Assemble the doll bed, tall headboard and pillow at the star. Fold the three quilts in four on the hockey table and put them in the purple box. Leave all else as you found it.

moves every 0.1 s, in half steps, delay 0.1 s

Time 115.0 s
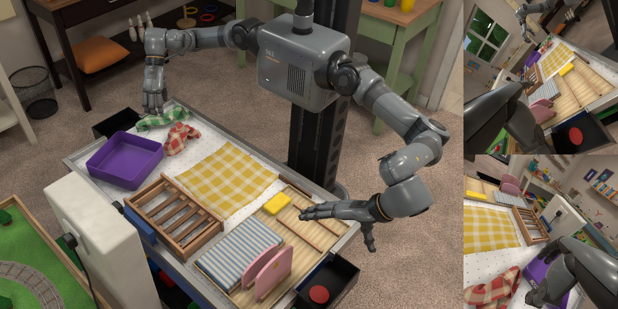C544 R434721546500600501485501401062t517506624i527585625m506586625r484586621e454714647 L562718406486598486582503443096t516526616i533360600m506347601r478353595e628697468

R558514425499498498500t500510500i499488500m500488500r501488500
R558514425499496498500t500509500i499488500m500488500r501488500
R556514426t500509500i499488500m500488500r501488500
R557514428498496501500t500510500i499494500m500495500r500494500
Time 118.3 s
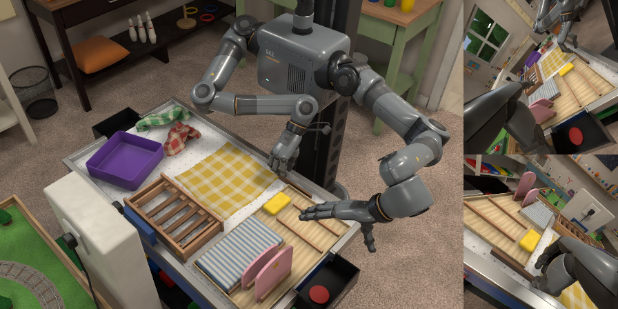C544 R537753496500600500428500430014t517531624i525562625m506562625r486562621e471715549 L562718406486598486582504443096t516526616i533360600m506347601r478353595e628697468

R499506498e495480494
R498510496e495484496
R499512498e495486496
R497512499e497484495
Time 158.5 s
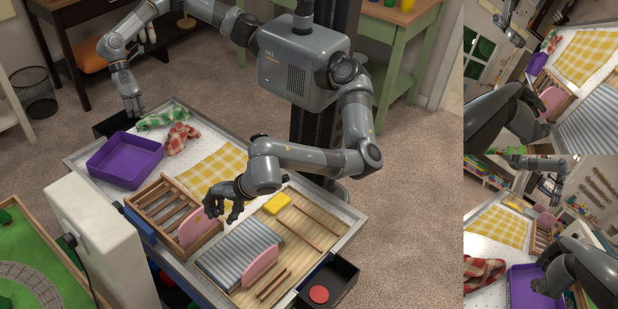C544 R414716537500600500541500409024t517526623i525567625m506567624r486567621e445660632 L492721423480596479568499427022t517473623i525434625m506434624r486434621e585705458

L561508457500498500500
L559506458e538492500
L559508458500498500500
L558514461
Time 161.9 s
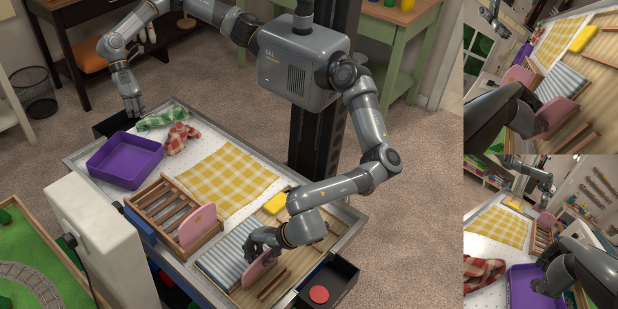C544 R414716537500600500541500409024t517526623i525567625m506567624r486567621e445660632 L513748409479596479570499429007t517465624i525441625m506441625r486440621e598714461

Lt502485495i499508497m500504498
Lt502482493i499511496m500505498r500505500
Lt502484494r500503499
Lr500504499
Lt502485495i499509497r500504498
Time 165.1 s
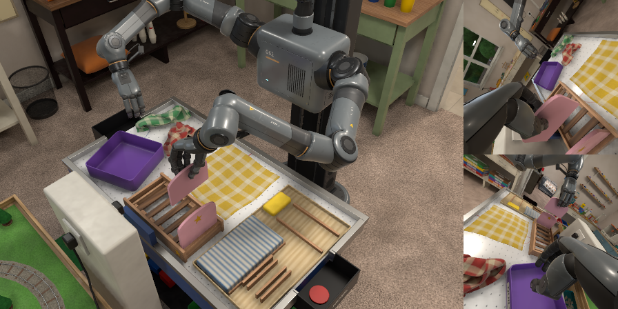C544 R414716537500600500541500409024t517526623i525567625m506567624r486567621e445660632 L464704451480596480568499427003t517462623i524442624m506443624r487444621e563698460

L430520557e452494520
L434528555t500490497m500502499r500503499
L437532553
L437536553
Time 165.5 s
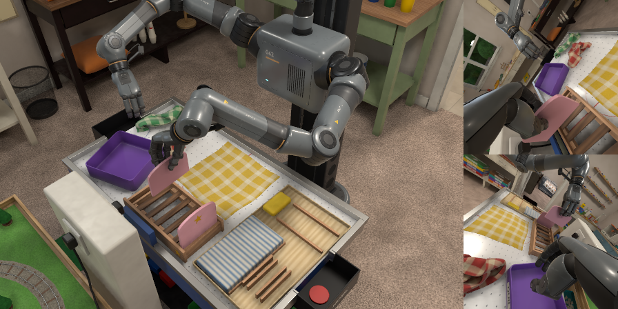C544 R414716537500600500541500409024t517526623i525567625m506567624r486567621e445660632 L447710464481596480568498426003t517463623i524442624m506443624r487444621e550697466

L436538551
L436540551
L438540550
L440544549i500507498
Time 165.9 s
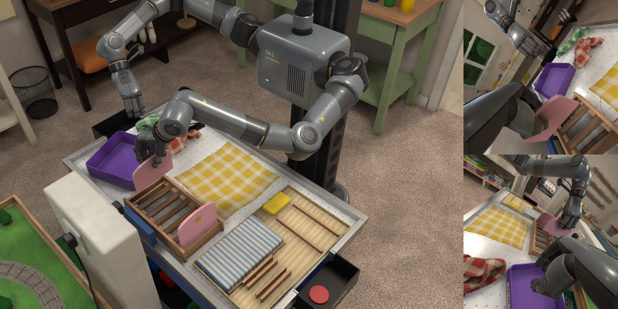C544 R414716537500600500541500409024t517526623i525567625m506567624r486567621e445660632 L435717474481596480568498426004t517463623i524442624m506443624r487444621e542698471

L451548539
L472552524
L490550507t500490497
L498542501
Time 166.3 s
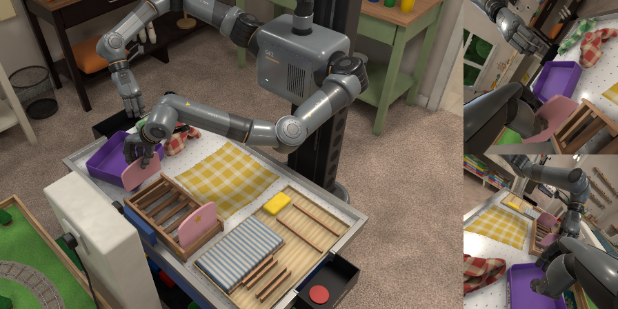C544 R414716537500600500541500409024t517526623i525567625m506567624r486567621e445660632 L425727482481596480568498426004t517463623i524442625m506443624r487445621e534700479

L500526500t500491497i500506498
Lt500492497m500501499
hold
Li500505498
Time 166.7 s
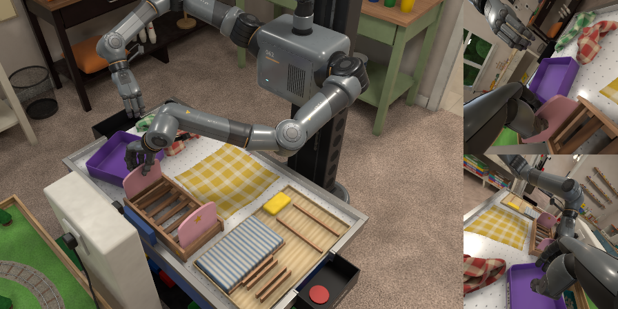C544 R414716537500600500541500409024t517526623i525567625m506567624r486567621e445660632 L424734482480596480568498426004t517463623i524442625m506443624r487445621e535703479

Lt500490497i500506498
Lt500488496i499507497m500502499
Lt501487495i499508497
Lm500503499r500503499
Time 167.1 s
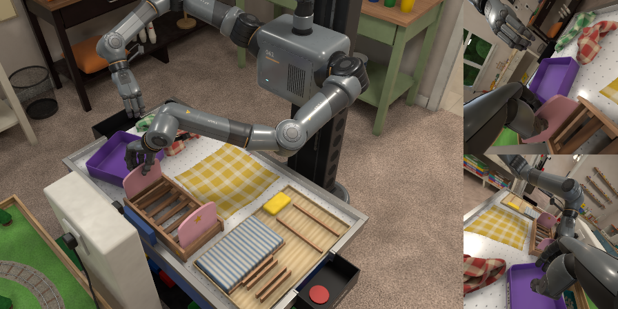C544 R414716537500600500541500409024t517526623i525567625m506567624r486567621e445660632 L424734482480596480568498426004t517463623i524442624m506443624r487445621e535703479

hold
L502500499t501486495i499509497
L502502499
L501504502497502499500
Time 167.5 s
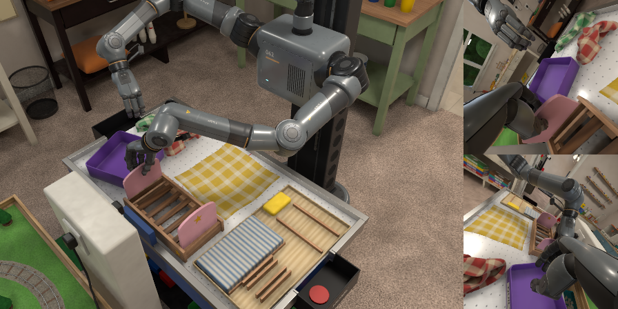C544 R414716537500600500541500409024t517526623i525567625m506567624r486567621e445660632 L424734482480596480568498426003t517462623i524442624m506443624r487445621e535703479

L501506502
L502504504499502498500
L501504502499502498500
L501502502
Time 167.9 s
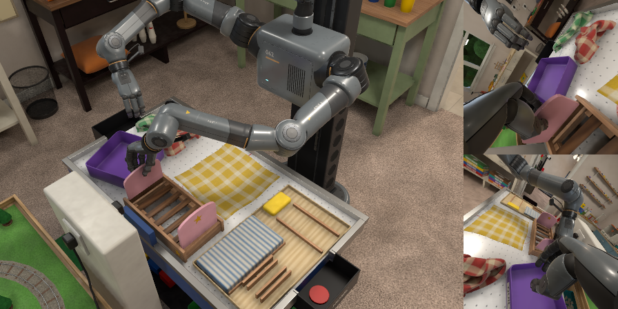C544 R414716537500600500541500409024t517526623i525567625m506567624r486567621e445660632 L425735483481596479567497425003t517462623i524442624m506443624r487445621e535703479

hold
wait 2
L500500500
L500502500
L501506502t501487496
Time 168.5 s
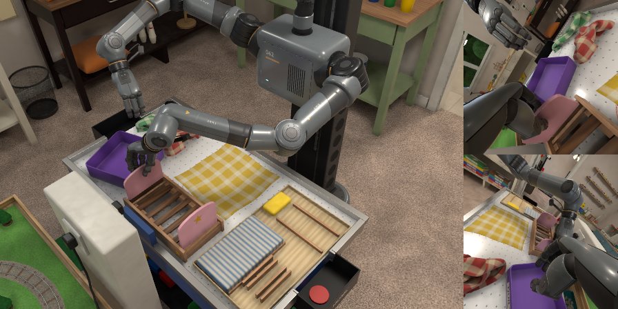C544 R414716537500600500541500409024t517526623i525567625m506567624r486567621e445660632 L425735483481596479566497425003t517462623i524442624m506443624r487445621e534703480

L501508502
L500510500
L500510500
L500510500t501488496i499508497m500502500r500503498
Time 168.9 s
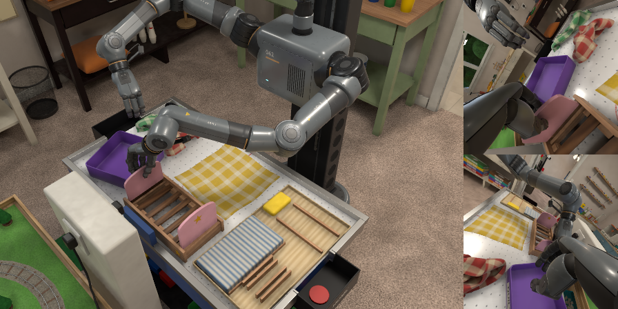C544 R414716537500600500541500409024t517526623i525567625m506567624r486567621e445660632 L425737483481596479566496425003t517462623i524442624m506443624r487445621e535704480

L500510500t501489496
L500512500
L500512500t500490497i500507498r500502499
L502510499t500491497m500501499r500501499
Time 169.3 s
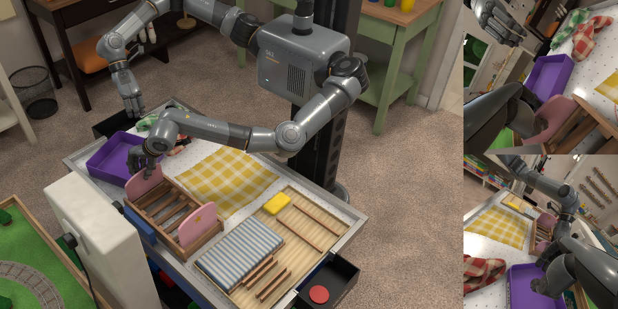C544 R414716537500600500541500409024t517526623i525567625m506567624r486567621e445660632 L424740483481596479566497425003t517463623i524442624m506443624r487445620e535705480

L502510499
L500510500t500492498i500506498
L500510500m500501500r500501500
L500510500
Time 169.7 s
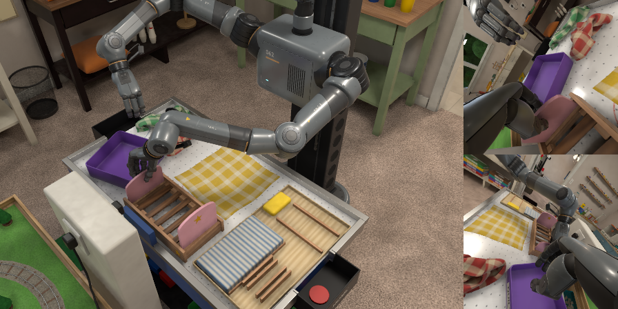C544 R414716537500600500541500409024t517526623i525567625m506567624r486567621e445660632 L425742483481596479566497425004t517463623i524442625m506443624r487444620e535706480

L500510500
L500510500t500493497i500505498
L502510499t500494498i500504498m500501499
L502510499t500495498
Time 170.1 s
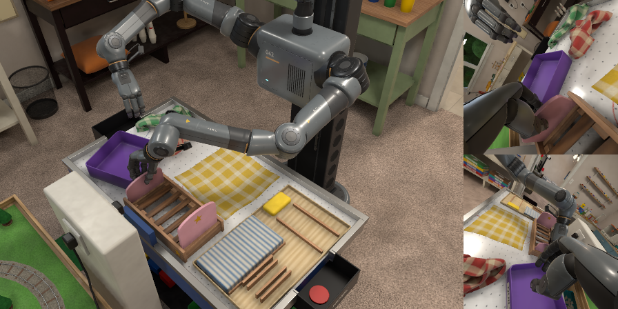C544 R414716537500600500541500409024t517526623i525567625m506567624r486567621e445660632 L424744483481596479566497425004t517463623i524442625m506442624r487444620e535707481

L500510500t500493498i500505498
L500510500t501489497i500507498
L501510502t501487495i499508497m500502499r500502499
L501510502m500503499
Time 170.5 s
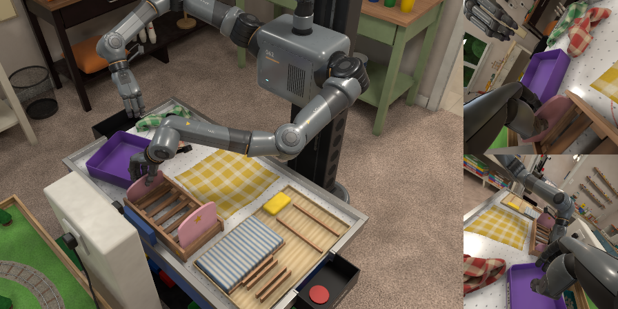C544 R414716537500600500541500409024t517526623i525567625m506567624r486567621e445660632 L424746483481596479566497425004t517463623i524442624m506442624r487444620e535708481

L500512500t501487496
Li499508497
L500500500500500500500t502484495i499509497m500503499
hold
hold
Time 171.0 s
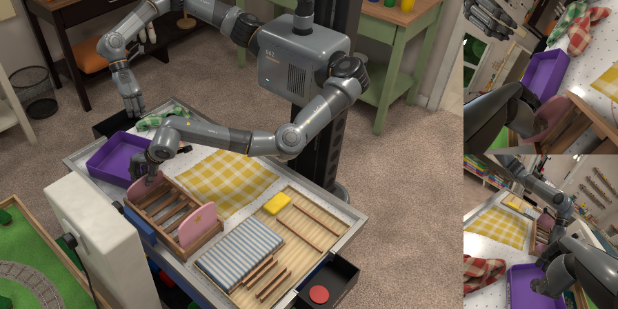C544 R414715537500600500541500409024t517526623i525567625m506567624r486567621e445660632 L424747483480596478566497425003t516463623i524443624m506443624r487444620e535709481

Li499510497
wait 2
L500500500t501491497i500506498m500502499r500501499
L502498499t500499500i500501500m500501500r500501500
Lt500501500i500499500m500499500r500499500
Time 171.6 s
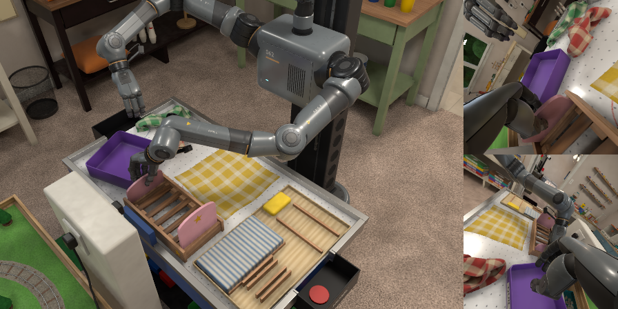C544 R414715537500600500541500409024t517526623i525567625m506567624r486567621e445660632 L424746483480596478566497425003t516463623i524443625m506443624r487444620e535709481

L500496500t500501500i500498500m500498500r500498500
L500488500t500501500i500498500m500497500r500497500
L500480500t500502500i500497500m500497500r500497500
L500470500t500505500i500495500m500496500r500494500
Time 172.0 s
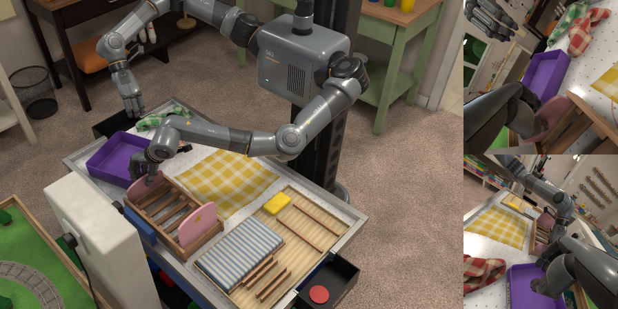C544 R414716537500600500541500409024t517526623i525567625m506567624r486567621e445660632 L425745483480596478566497425007t516465624i525440625m506441624r486442620e535708481

L500462500i500496500
L500456500t501504500r500496501
L500456500m500498501
L500472500
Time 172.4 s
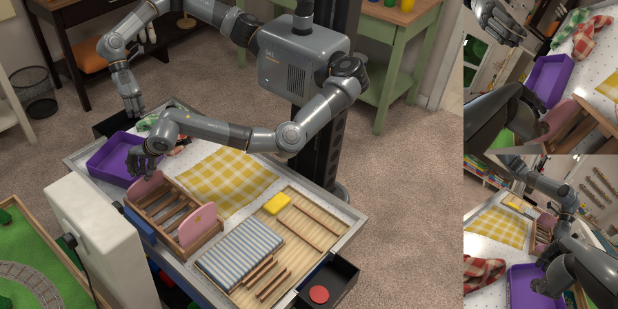C544 R414716537500600500541500409024t517526623i525567625m506567624r486567621e445660632 L425738483480596478566497425016t516469624i525436625m506437624r486437620e535705480

L501490502m500499500
hold
L500500500
L502500499t500503500i500498500m500498500r500498500
L508492498t500508500i501492500m500492500r499492500
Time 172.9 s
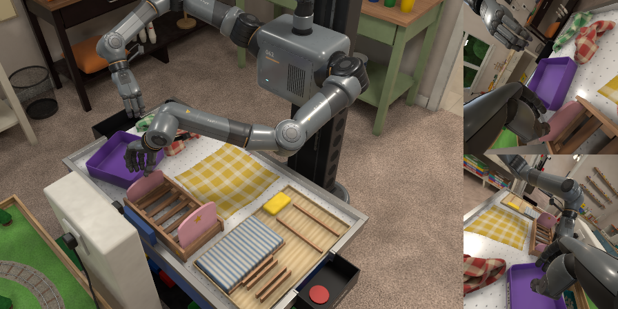C544 R414716537500600500541500409024t517526623i525567625m506567624r486567621e445660632 L424734483480596478566497425018t517470624i525436625m506436624r486436621e534704480

L515482494t500513500i501487500m500487500r499487500
L524472490t500517500i502484500m500485500r499488500
L532464488t500518500i502483500m500484500r499484500
L544458484t500519500i502482500m500482500r498482500
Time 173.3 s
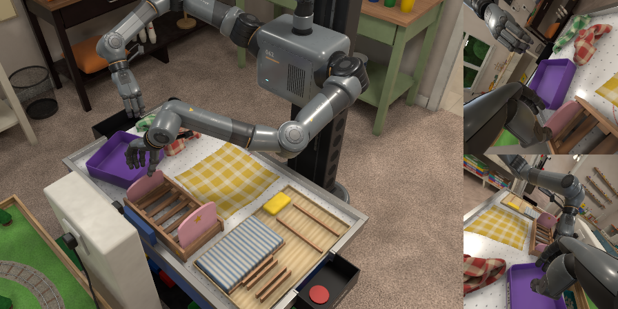C544 R414716537500600500541500409024t517526623i525567625m506567624r486567621e445660632 L428730482480596478566497425047t517485624i526421625m506421624r485423621e538704476

L552456478501500497500t500518500i501485500m500481500r498481500
L558462468504500495500t500515499i502483499m500481500r498482499
L561474461508498494500t500513498i501487498m500486500r499489500
L564482458509498491500r499493500
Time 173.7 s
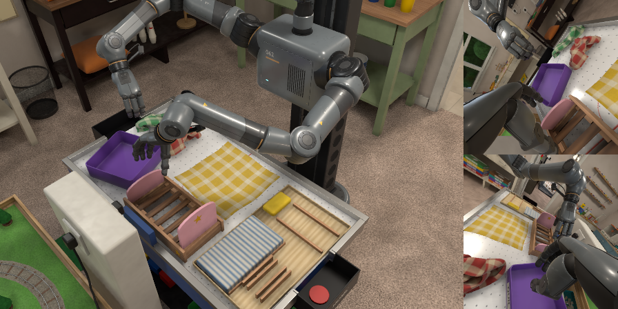C544 R414715537500600500541500409024t517526623i525567625m506567624r486567621e445660632 L438722477481596479566497425087t517505624i528402625m506401625r483402621e544703471

L565486455509498491500r500495500
L564488453509498491500
L563488456509498491500
L563488456509498491500e538492478
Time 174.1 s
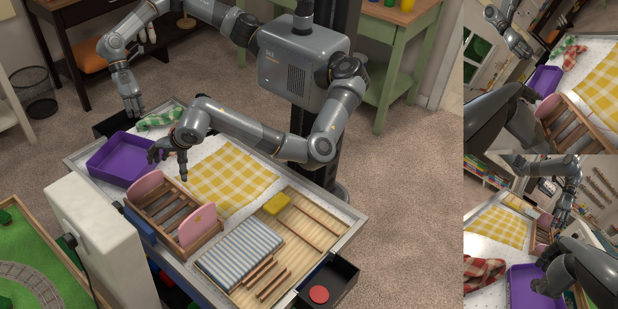C544 R414716537500600500541500409024t517526623i525567625m506567624r486567621e445660632 L452719468487598485567498426096t517513622i529397625m506393625r482393621e553704465

L563488456509498491500
L565488455509498491500
L564488453510498493500
L562490454510498493500
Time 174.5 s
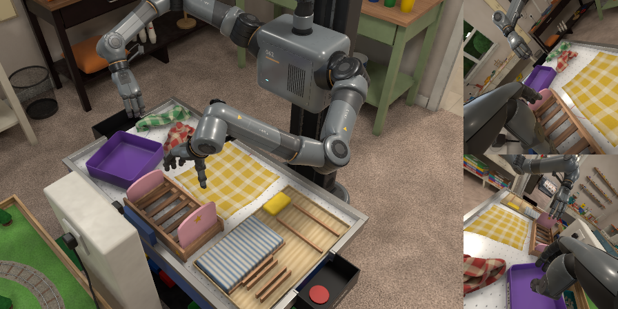C544 R414716537500600500541500409024t517526623i525567625m506567624r486567621e445660632 L466716459493599491568499427096t517513622i529397625m506393625r482393621e562703461

L562492454509498491500
L561496452509498491500
L559504449507498492500
L555512446
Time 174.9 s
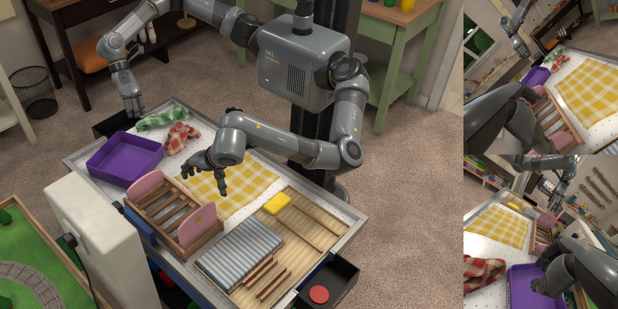C544 R414716537500600500541500409024t517526623i525567625m506567624r486567621e445660632 L480714449498600498569500428096t517513622i529397625m506393625r482393621e570703459

L552518444
L548526446
L544530446
L542538447
